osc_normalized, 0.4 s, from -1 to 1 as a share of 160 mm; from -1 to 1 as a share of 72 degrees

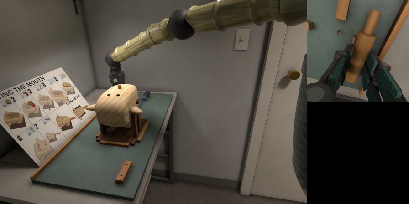R 954 -629 865, 2 -18 -98, 99 17 -1, 27. Base. Camera 293 342 1329, 37 -83 -42, -92 -39 -4

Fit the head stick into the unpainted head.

[-0.123, 0.077, 0.342, 0.000, 0.000, 0.000, 0.99, 0.001, 0.000, 0.001]
